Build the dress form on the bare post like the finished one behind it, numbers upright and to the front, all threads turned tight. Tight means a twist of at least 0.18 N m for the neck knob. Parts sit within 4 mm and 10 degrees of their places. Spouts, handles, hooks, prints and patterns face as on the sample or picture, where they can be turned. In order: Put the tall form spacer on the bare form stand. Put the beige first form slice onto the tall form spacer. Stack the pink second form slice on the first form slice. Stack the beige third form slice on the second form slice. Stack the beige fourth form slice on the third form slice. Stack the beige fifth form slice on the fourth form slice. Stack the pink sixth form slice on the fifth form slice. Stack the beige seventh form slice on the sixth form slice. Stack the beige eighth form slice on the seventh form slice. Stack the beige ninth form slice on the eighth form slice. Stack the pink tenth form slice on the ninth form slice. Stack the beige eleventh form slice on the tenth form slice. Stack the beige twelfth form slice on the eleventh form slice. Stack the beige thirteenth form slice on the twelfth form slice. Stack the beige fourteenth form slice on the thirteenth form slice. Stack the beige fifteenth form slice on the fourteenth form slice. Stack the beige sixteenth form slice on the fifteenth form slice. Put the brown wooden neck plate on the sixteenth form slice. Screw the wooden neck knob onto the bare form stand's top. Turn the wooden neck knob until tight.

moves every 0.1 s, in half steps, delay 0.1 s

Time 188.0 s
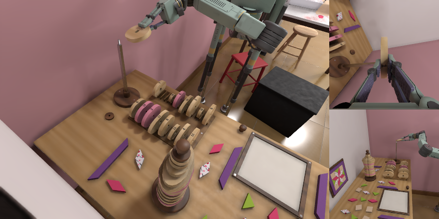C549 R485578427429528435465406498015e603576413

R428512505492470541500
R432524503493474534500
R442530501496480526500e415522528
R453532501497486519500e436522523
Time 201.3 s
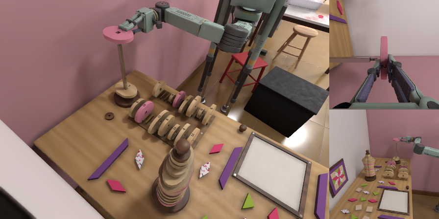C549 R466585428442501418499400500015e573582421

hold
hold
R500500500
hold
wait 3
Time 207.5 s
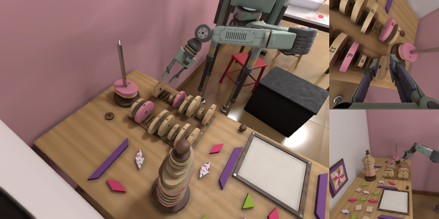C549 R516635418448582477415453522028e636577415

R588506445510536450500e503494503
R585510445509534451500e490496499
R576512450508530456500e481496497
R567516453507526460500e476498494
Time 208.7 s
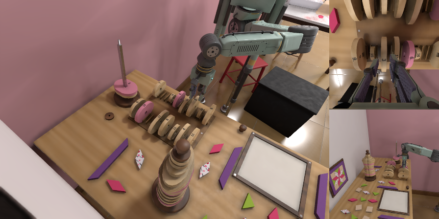C549 R546641398500600500418500557028e635576415

R500508500500500500497
R499518499
R499526499
R500528500
R501526501e501506499
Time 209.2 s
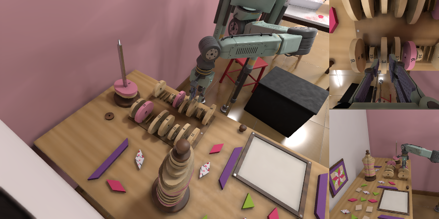C549 R546644398500600500418500557025e635578415

R500524500
R500518500
R500512500
hold
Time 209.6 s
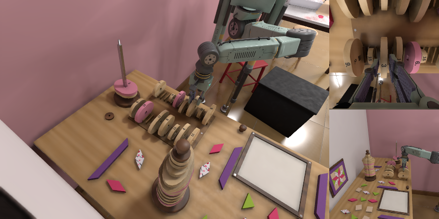C549 R546649398500600500418500557025e635580414

hold
R500500500500500500483
hold
hold
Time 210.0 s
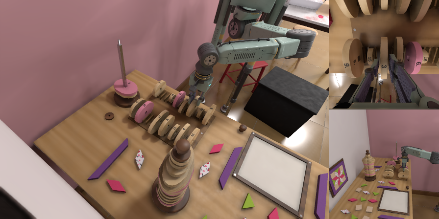C549 R546649398500600500418500557023e635580414

hold
hold
hold
hold
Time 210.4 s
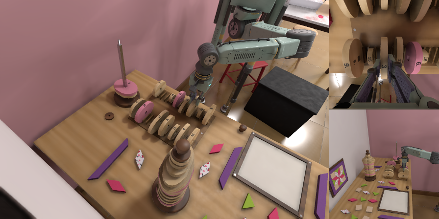C549 R546649398500600500418500557015e635580414

hold
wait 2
R500490500
R500478500
R500458500
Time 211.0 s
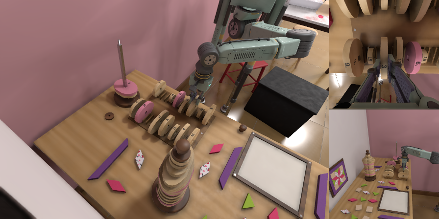C549 R546648398500600500418500557015e635580414

R500440500e502470510
R499428499498494509500e516478512
R494424500495486520500e537504510
R486424506494476533500
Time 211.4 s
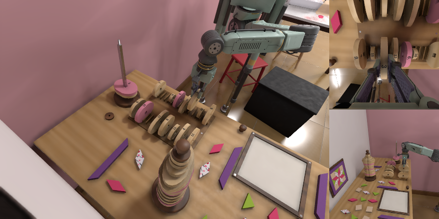C549 R546636398496600499416497555015e636576416

R474422511495470541500
R461420519492468547500
R452422523491466549500e543494521
R442420528491464551500e533488520
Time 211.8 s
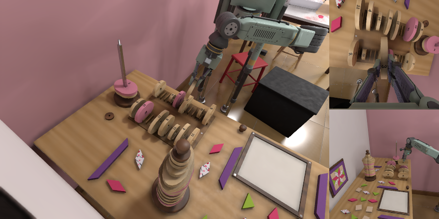C549 R540620401468594489411474537015e647578419

R434420531493464553500e522482517
R425418535493464553500e505482510
R418420539491464551500e483496492
R414422541490464553500e461496483
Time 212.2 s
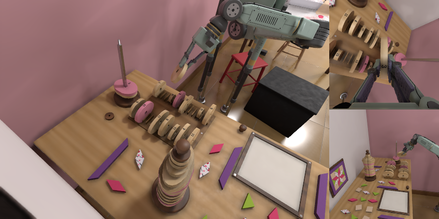C549 R526603407442577472419444517015e651574422

R409426544491462554500e435500473
R404432543493462553500e409498469
R400438541493464553500e384496470
R400446539490464553500e357508470
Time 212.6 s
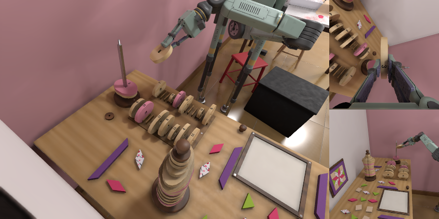C549 R507588416429550451442419502015e638573417

R401454537490462553500e342506480
R398468534491462551500
R399480530491466549500
R404498526491470543500
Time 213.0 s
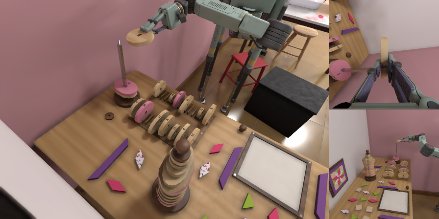C549 R486580423431520430474403497015e607573414

R410514521492474536500
R420526516494480527500
R440530510497486519500e416522529
R468526503499492510500
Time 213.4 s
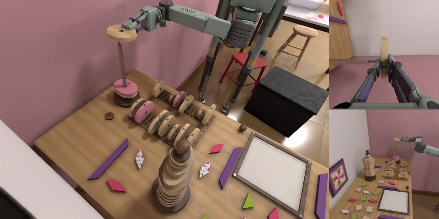C549 R469583428441502419498400500015e578577420

R489518501
hold
R501504499
hold
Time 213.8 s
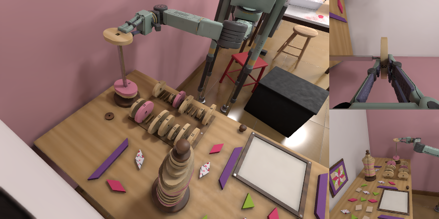C549 R466586428443500418501400500015e572579422

hold
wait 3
R500506500
R500516500
R500524500499502499500
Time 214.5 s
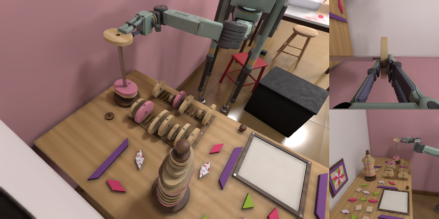C549 R466587428443500418500400500015e572579422

R500526500
R500526500500500500500
R500528500
R500534500
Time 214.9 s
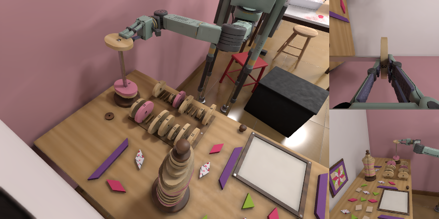C549 R466592428442500418500400500015e572582421

R500542500e497514497
R500562500e490526499
R500584500e490536496
R501606499e487550496
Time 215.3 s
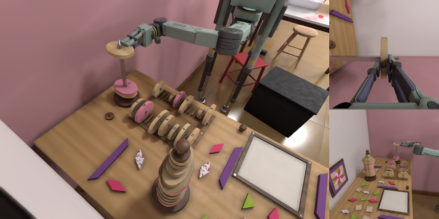C549 R466603428442500418500400500015e570586421

R501614499e486560498
R500620500e483568501
R499616501e482562505
R500598500e485552505
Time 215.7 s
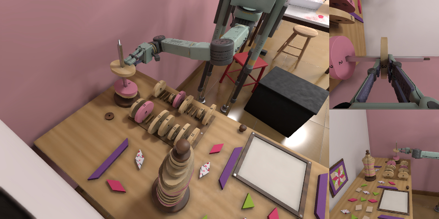C549 R466626428443500418500400500015e567598421

R500582500e488544508
R500558500
R500544500
R501524499
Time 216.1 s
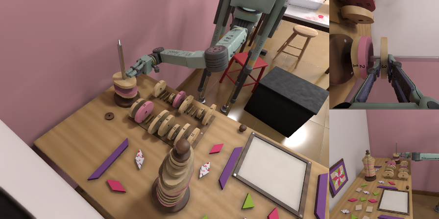C549 R466642428443500418500400500015e564607422

R500516500
hold
hold
hold
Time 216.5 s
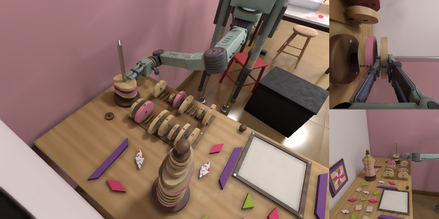C549 R466645427443500418500400500015e564610423

R500498500500500500510
R500500500500500500505
hold
hold
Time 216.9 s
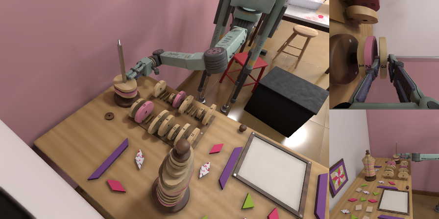C549 R466645428443500418500400500021e564610423

hold
hold
R505500507
R511500515
R517500523
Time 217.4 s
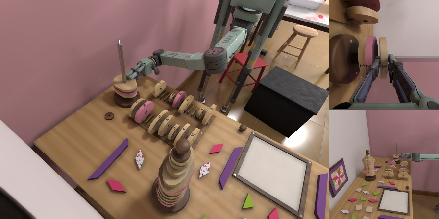C549 R467645428443500418500400500020e564610423

R520498529
R523498534e493498505
R527498536
R531494525500506492500
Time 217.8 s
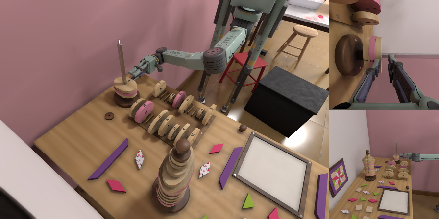C549 R471645434442500418500400500020e563610423

R534492510503512481508
R538484491504520471500
R540482480507524466500
R545478465508530459500e614406458
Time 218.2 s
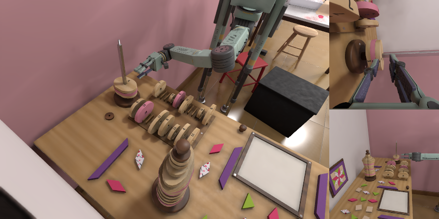C549 R478643436435511425485401499029e570605419

R547478454508532453500
R552478440508534450500
R556480429510536447500e671416491
R561482421510538447500e669448502
